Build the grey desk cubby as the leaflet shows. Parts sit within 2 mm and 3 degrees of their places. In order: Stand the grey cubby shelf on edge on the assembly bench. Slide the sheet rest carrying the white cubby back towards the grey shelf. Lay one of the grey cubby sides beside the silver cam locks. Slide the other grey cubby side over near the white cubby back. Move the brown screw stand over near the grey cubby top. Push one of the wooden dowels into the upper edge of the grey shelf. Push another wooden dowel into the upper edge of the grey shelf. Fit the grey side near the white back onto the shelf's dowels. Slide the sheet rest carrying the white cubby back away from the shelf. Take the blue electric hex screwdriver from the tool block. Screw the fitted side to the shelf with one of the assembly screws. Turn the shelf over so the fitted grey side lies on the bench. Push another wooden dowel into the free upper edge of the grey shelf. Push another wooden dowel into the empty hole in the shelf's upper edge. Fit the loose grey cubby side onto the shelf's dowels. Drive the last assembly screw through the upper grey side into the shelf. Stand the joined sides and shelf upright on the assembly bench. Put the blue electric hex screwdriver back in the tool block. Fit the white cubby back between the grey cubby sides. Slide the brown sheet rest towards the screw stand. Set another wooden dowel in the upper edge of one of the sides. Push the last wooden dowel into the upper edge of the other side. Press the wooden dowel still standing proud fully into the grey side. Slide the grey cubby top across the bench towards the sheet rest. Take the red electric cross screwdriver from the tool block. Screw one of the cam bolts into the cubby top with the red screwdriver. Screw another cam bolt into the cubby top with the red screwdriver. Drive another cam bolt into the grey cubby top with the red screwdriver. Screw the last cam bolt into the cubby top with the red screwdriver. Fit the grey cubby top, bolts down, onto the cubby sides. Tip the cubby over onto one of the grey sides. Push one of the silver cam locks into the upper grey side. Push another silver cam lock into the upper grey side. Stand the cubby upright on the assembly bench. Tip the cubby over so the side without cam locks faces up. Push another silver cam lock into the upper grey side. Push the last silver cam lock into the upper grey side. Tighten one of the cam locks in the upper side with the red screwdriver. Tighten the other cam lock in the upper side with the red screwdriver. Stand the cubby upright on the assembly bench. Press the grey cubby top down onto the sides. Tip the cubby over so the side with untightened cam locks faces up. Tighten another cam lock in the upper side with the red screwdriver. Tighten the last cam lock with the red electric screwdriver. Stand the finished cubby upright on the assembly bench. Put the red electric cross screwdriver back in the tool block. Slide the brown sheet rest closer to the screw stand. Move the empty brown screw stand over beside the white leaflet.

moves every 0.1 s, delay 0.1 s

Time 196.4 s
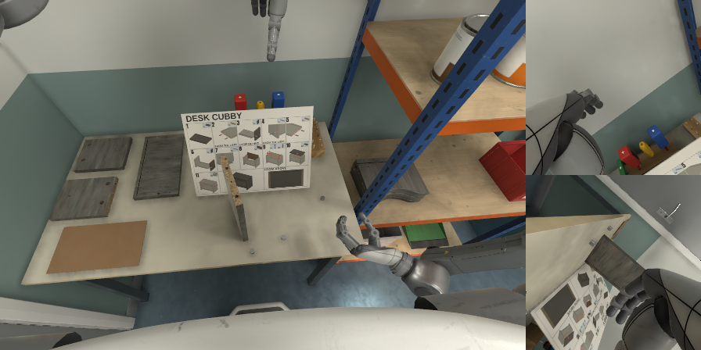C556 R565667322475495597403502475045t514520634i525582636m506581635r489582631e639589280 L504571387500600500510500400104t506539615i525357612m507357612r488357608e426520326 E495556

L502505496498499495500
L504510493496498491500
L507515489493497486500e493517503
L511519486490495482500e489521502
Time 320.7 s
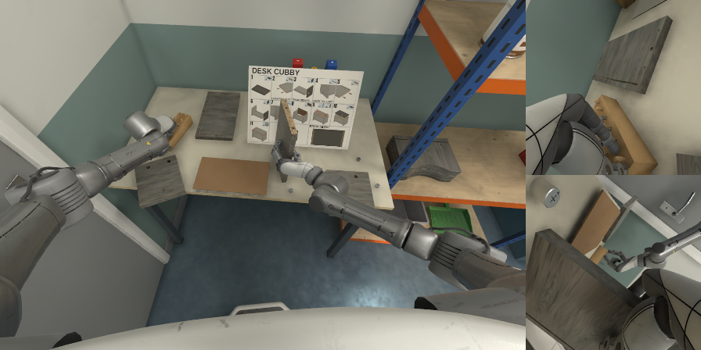C556 R518665390482501598402500482011t516534634i524561636m501561634r488560631e603628281 L402682414462591518458500409005t516465634i517434636m507453580r489457571e401604302 E495556

Rt508556463m502483491r501492497 Li500498500
Rt508556463m495485492
Rt508556463m495484492
Rt508556463
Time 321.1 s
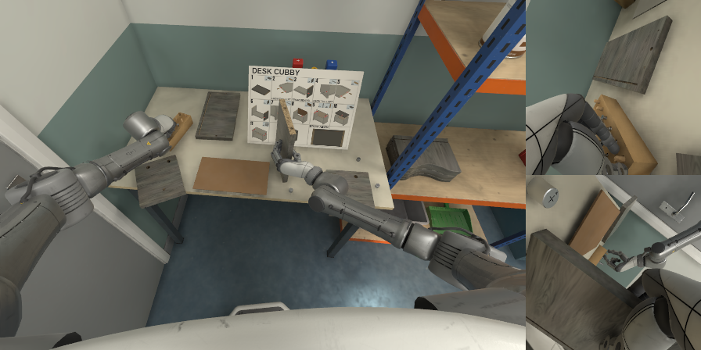C556 R518665390482501598402500482011t516534634i525561635m511561635r489561631e603628281 L402682414462591518458500409006t516465634i517433636m507453580r489457571e401604302 E495556

Rt508556463r500491496 Lt500498500i500501500
R500500499t508556463m496483491 Lt501495500i501505500
Rt508556463
Rt508556463 Lt501495500i501506500
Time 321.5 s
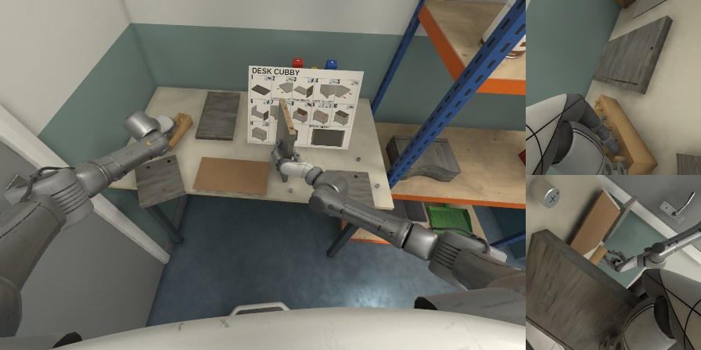C556 R518665390482501598402500482011t516534634i525561635m508562635r489561631e603628281 L402682414462591518458500409004t516463634i517434636m507453580r489457571e401604302 E495556

Rt508556463m502482491 Lt501496500i501507500
Rt508556463 Lt501496500i501507499
Rt508556463 Lt500499500i501508499
Rt508556463m499483491 Lt500495498i501508497r500500499
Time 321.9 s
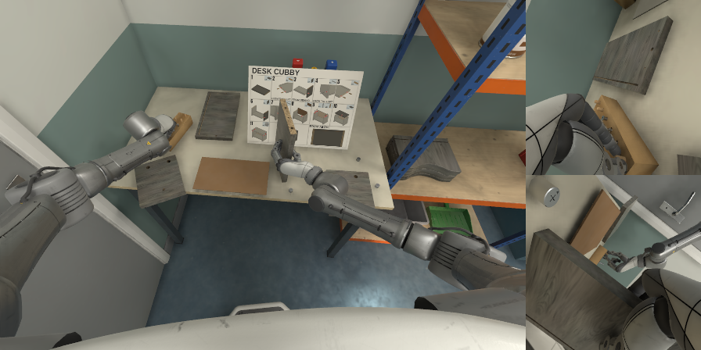C556 R518665390482501598402500482011t516534634i525561636m506561635r488561631e603628281 L402682415462591518458500409000t517459635i517438637m507453580r489457571e401604302 E495556

Rt508556463 Lt501491497i502511496m500500496r500500497
Rt508556463 Lt501490496
Rt508556464 Lt501489497i502511497r500500497
Rt508556463 Lt501490497m500500497r500500497
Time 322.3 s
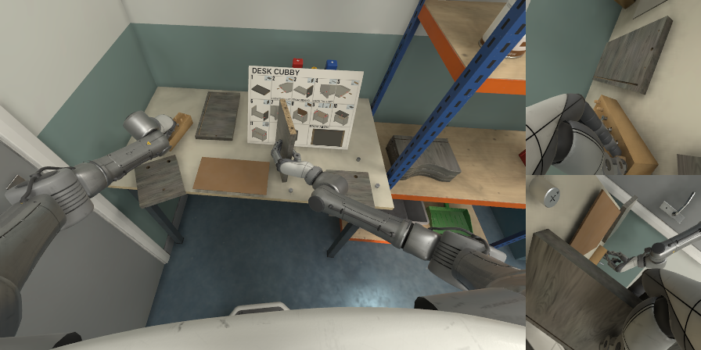C556 R518665390482501598402500482011t516534634i525561636m504561635r488561631e603628281 L402682414462591518458500409000t517459634i517440636m507453577r489457569e401604302 E495556

Rt508556463m501482490 Lt501490497m500500497r500500497
Rt508556463
Rt508556463 Lt501490497m500500497r500499497
Rt508556463
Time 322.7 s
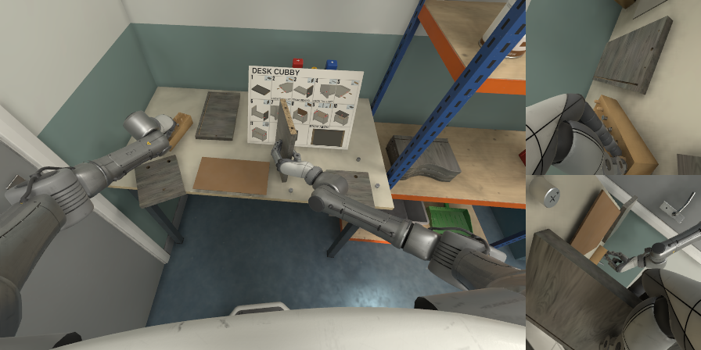C556 R518665390482501598402500482011t516534634i525561635m503561635r488561631e603628281 L402682414462591518458500409000t517459635i517440637m507453574r489457566e401604302 E495556

Rt507556463 Lt501490497m500500497r500499497
Rt507556463 Lt501490497m500500497r500499497
Rt507556463 L500500498
Rt507556463i494465479 L500495498t501490497m500499498r500499498
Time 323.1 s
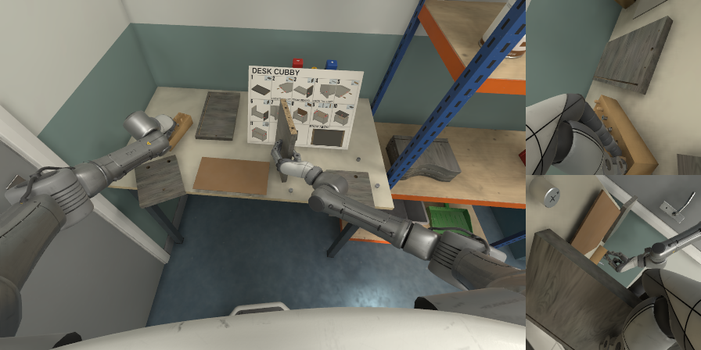C556 R518665390482501598402500482011t516534634i525561636m503561635r488561631e603628281 L402682414462591518458500409000t517459635i517440637m507453570r489455562e401604302 E495556

Rt507556463 L500490497
Rt507556463 L499485498t501491498i501509497r500499500
Rt507556463 L501481498t501494498i501506497m500500501r500500501
Rt507556463 L508474497i501506498m500501503r500500503
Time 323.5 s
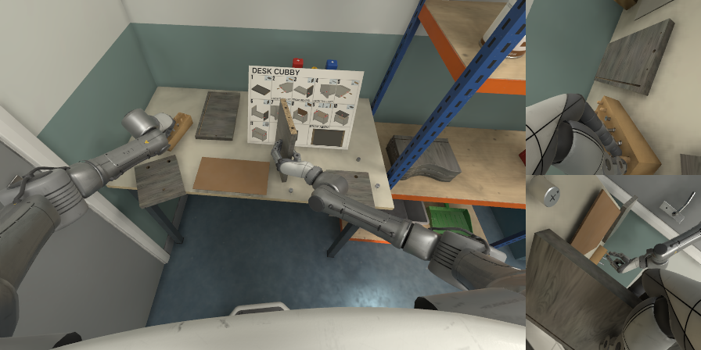C556 R518665390482501598402500482011t516534634i525561635m503561635r488561631e603628281 L402679414462591518458500409000t517459635i518440637m507452568r489454560e399603301 E495556

Rt507556463 L516470494499502500500t501493498r500501503
Rt506556463 L525471492498503500500m500501503r500501503
Rt506556463 L532473490498504500500e492489503
Rt506556464 L537475489498505500500t501493498i501508498m500500501e495490504
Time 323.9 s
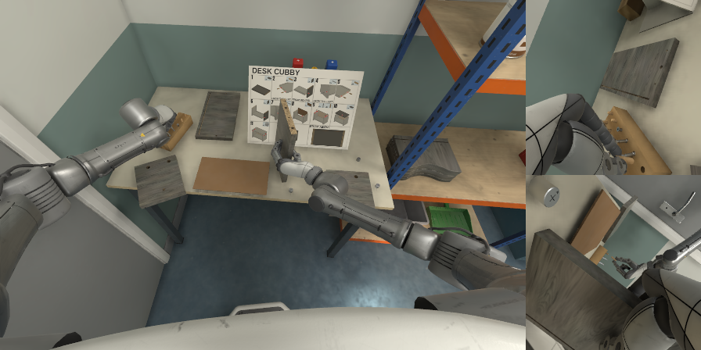C556 R518665390482501598402500482011t516534634i525561635m503561635r488561631e603628281 L408668412462591518456499410000t517459635i518439637m507453572r489455564e393599299 E495556

Rt506556464m502482490 L537475489498505500500t501492497i501509497m500499499e498490505
Rt506556464 L537475490498504499500t501491497i501510497r500499499
Rt506556464m500483491 L537475490498504499500t502490497i502510496m500499498r500499498
Rt506556464m495487494 L537476489497505499500m500500497r500499497
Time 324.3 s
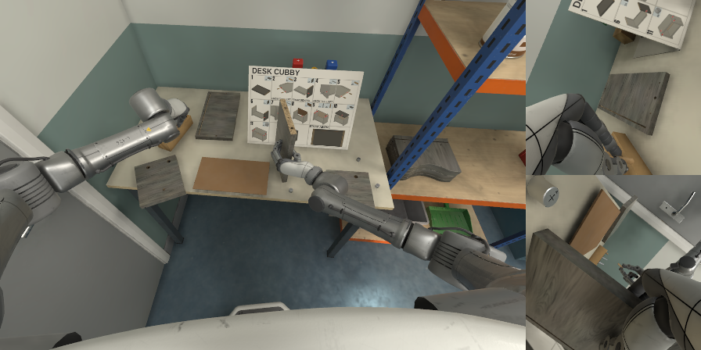C556 R518665390482501598402500482011t516534634i525561635m511561635r488561631e603628281 L423658409463591518450497413000t517459635i517440636m507452572r489455564e390596300 E495556

Rt506556464 L536476489497505499500m500500497
Rt506556463m497485492 L536475490498504500500i501510497r500499498
Rt506556463m498484491 L537476489
Rt506556463 L537476488499501500500t501493498i500508498
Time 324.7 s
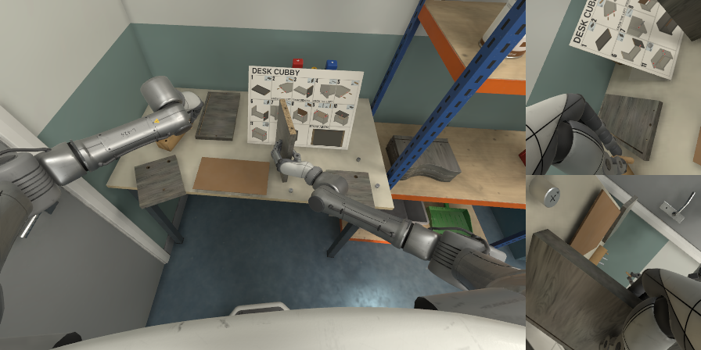C556 R518666390482501598402500482011t516534634i525561635m507562635r488561631e603627281 L438649405465592518445495417000t517458635i518439636m507452569r489454561e391593303 E495556

Rt506556463 L537476488i501507498m500500502r500501502
Rt506556464 L537476488499501500500i501508498e513492513
Rt506556464 L536477487i501507498m500500502e514491514
Rt506556464 L536476487499501500500t502494498m500500502r500501502
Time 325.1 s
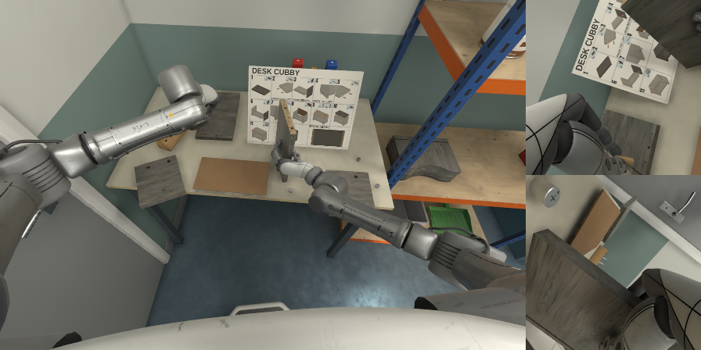C556 R518666390482501598402500482011t516534634i525561635m507561635r488561631e603628281 L453639400465592517444494417000t517459635i517439637m507452570r489454562e396591307 E495556

Rt506556464 L536477487m500501502
Rt506556464 L536476488
Rt506556464 L537476487499500500500i501506498m500500501r500500501
Rt506556463 L536476487m500500501
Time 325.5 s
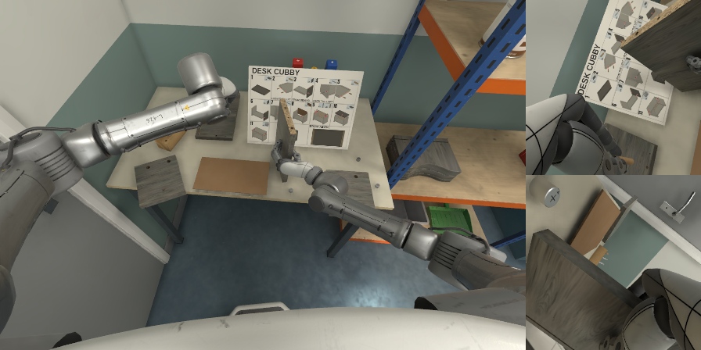C556 R518665390482501598402500482011t516534634i525561635m507561635r488561631e603628281 L468630395465592517443494418000t517459635i517439637m507453572r489455564e402588312 E495556

Rt506556463 L536477487
Rt506556463 L537479487500501500500
Rt506556464 L541483486
Rt506556464 L546491484501502500500e532497511
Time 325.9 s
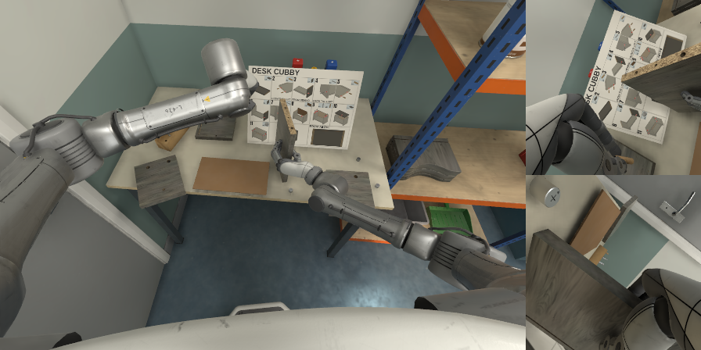C556 R518665390482501598402500482011t516534634i525561635m507561635r488561631e603628281 L483621391466592516443493418000t517459634i517439636m507453573r489455565e411586317 E495556

Rt506556463 L550497483503503500500e534500509
Rt506556463 L551500483504503500500
Rt506556463 L550501483504503500500
Rt506556463 L545501485504503500500
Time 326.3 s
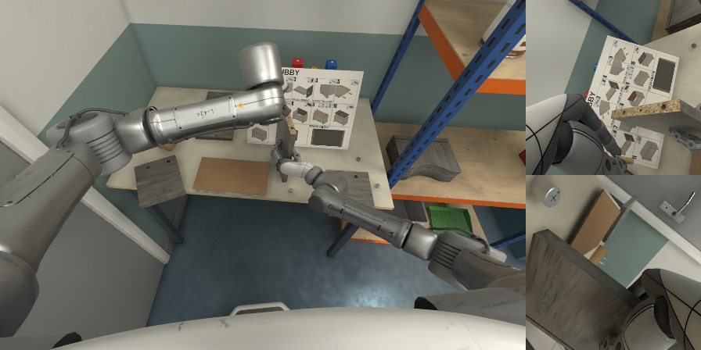C556 R518665390482501598402500482011t516534634i525561635m507561635r488561631e602628281 L503619385466592521440496420000t517459634i517439636m507453573r489455565e425585321 E495556

Rt506556463 L538501487503503499500
Rt506556463 L528501489502502499500
Rt506556463 L519500492
Rt506556463 L509499495501501500500
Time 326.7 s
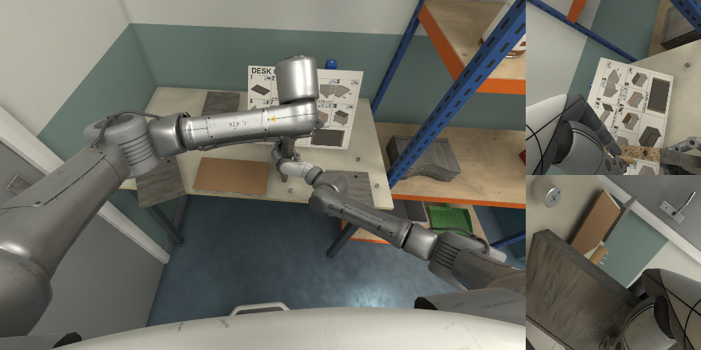C556 R518665390482501598402500482011t516534634i525561635m507561635r488561631e602628281 L520619380467591526437499422000t517459634i517439636m507453573r489455565e437587322 E495556

Rt506556463 L502499498
Rt506556463
Rt506556463m498483491
Rt506556463
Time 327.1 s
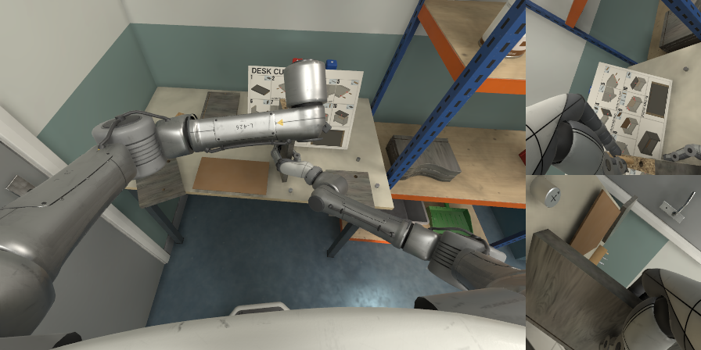C556 R518665390482501598402500482011t516534634i525561635m507561635r488561631e602628281 L523619379467591527437500423000t517459634i517439636m507453573r489455565e439587322 E495556

Rt506556464
Rt506556463m503482490r501492497
Rt506556464 L498499499
Rt505556464
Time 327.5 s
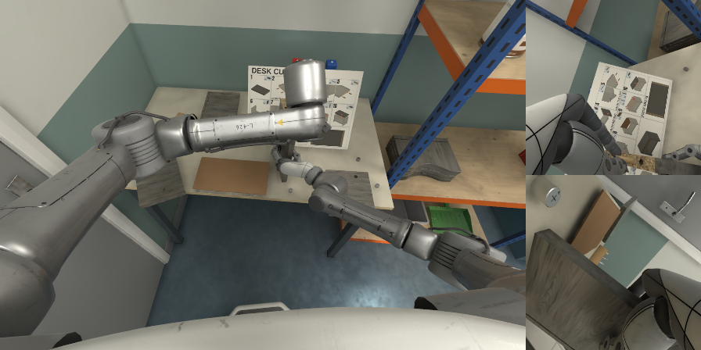C556 R518665390482501598402500482011t516534634i525561635m502561635r488561631e602628281 L523619379467591527437500423000t517459634i517439636m507453573r489455565e439587322 E495556

Rt505556464m501483491
Rt505556464
Rt505556464
Rt505556464m502482490 L499501498500500499500
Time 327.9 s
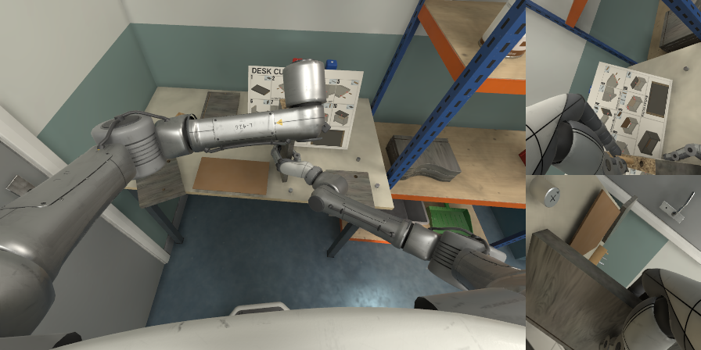C556 R518665390482500598402500482011t516534634i525561635m503561635r489561631e602628281 L522619379467591527437500423000t517459634i517439636m507453573r489455565e439587322 E495556

Rt505556464 L497504498500500498500
Rt505556464 L496506498499500497500
Rt505556464m500483491 L496506498499500496500
Rt505556464m499484492 L497504498
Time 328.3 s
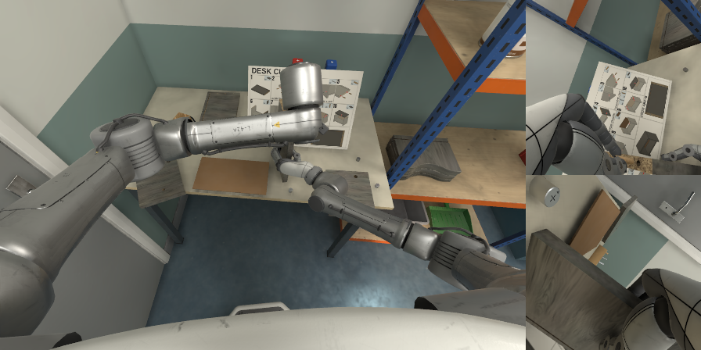C556 R518665390482500598402500482011t516534634i525561635m507561635r489561631e602628281 L522621379469591526437501423000t517459634i517439636m507453573r489455565e438589321 E495556

Rt505556464m497485492
Rt505556464m495486493
Rt505556464m498484492
Rt505556464m500483491
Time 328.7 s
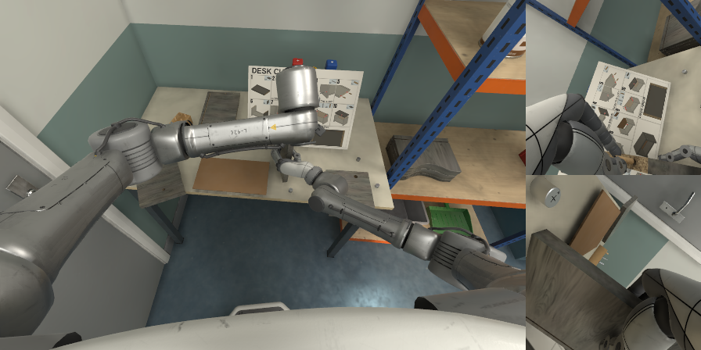C556 R518665390482500598402500482011t516534634i525561635m505562635r489561631e602628281 L522622379471592526437502423000t517459634i517439636m507453573r489455565e437590320 E495556

Rt505556464
Rt505556464 L498500499
Rt505556464 L498501499
Rt505556464 L498502499
Rt505556464 L499502499
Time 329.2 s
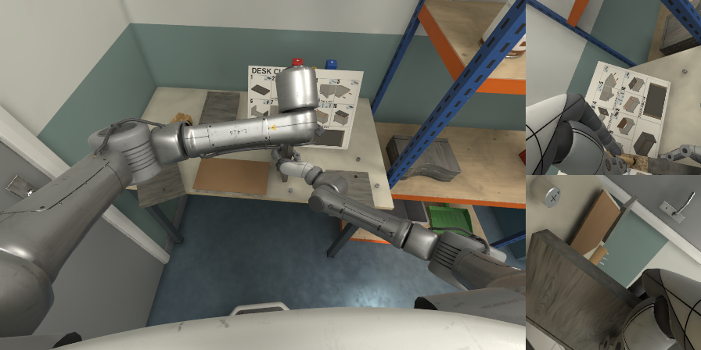C556 R518665390482500598402500482011t516534634i525561635m506562635r489561631e602628281 L521623379471592526437502423000t517459634i517439636m507453573r489455565e436590320 E495556

Rt505556464 L499502499
Rt505556464 L499502499
Rt505556464 L499502499
Rt505556464
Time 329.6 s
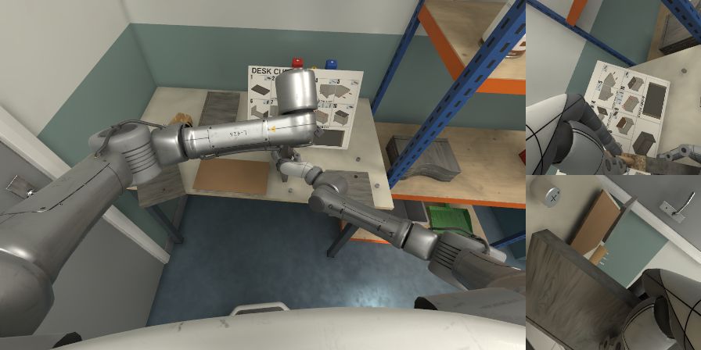C556 R518665390482500598402500482011t516534634i525561635m506562635r489561631e602628281 L521624379471592526437502423000t517459634i517439636m507453573r489455565e436591320 E495556

Rt505556464 L499501498
Rt505556464
Rt505556464 Lt502492498i501507498
Rt505556464 Lt502491498i501508498m500500499r500500499
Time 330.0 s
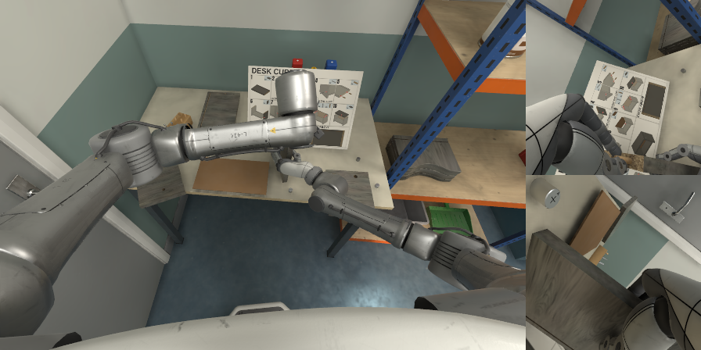C556 R518665390482500598402500482011t516534634i525561635m506562635r489561631e602628281 L521625379471592526437502423000t517459634i517439636m507453573r489455565e436592320 E495556

Rt505556464 Lt502490497i501509497m500499498
Rt505556464 Lm500500498r500499498
Rt505556464 Lt501495499i501505499m500500499r500500499
Rt505556464 Lt500501500i500499500m500501501r500500501
Rt505556464r500491496
Rt505556464 Lt500501500i500499500
Rt505556464 Lt500501500i500499500m500500501
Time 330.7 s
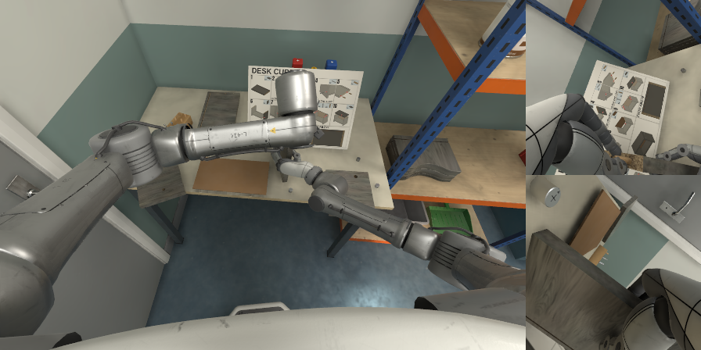C556 R518665390482500598402500482011t516534634i525561635m506562635r489561631e602628281 L521625379471592526437502423000t517460635i517438637m507453572r489455564e436592320 E495556

Rt505556464 Lt500502500i500498500
Rt505556464 Lt499505499i499495499m500500501r500501501
Rt505556464 Lt499503499i499496499m500500502r500501504
Rt505556464 Lt500501500i500498500m500500505r500501505
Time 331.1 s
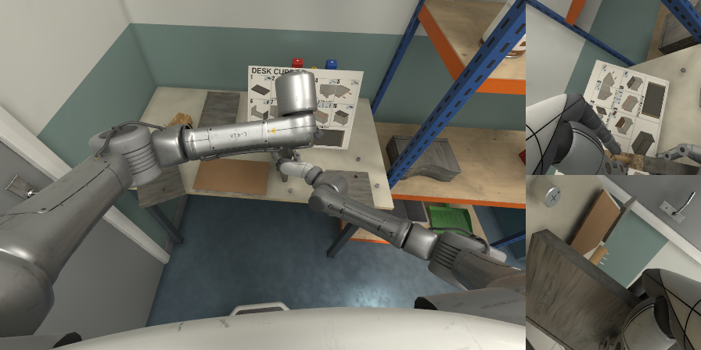C556 R518665390482501598402500482011t516534634i525561635m506561635r489561631e602628281 L521625379471592526437502423003t516463634i517435636m507453573r489455565e436592320 E495556

Rt505556464 Lm500500505r500501505
Rt505556464 Li500501500m500501504
Rt505556464 Lm500500502
Rt505556464 L499495499m500500502r500500501
Rt505556464 L499488499e499491504
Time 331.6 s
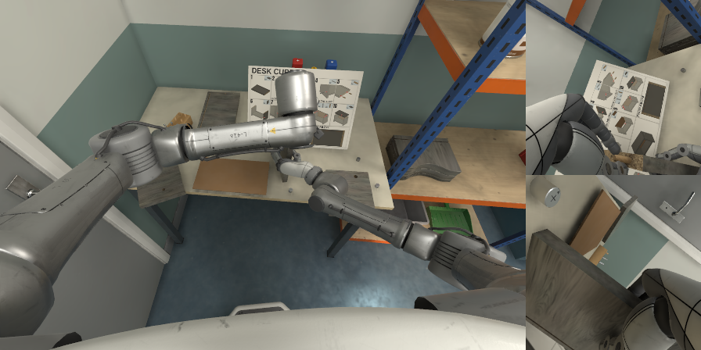C556 R518665390482501598402500482011t516534634i525561635m506561635r489561631e602628281 L521625379471592526437502423003t516464635i517435636m507454579r489457571e436592320 E495556

Rt505556464 L501486501
Rt505556464 L504488505
Rt505556464 L506493507
Rt505556464 L505496506
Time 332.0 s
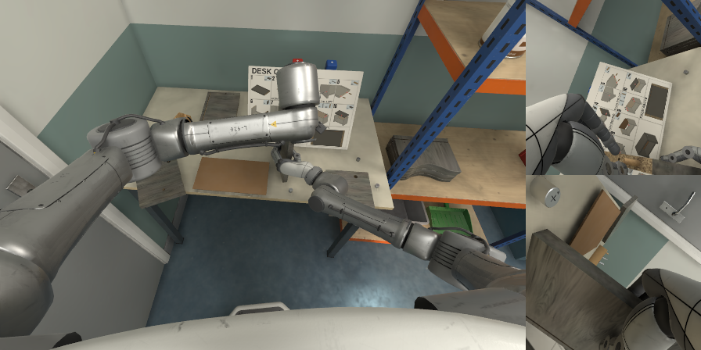C556 R518666390482501598402500482011t516534634i525561635m506561635r489561631e602628281 L522621380471592526437502423003t516463635i517435636m507453580r489457571e437588321 E495556

Rt505556464 L503501503
Rt504556464 L501505501
Rt504556464 L499509499
Rt504556464 L498509499
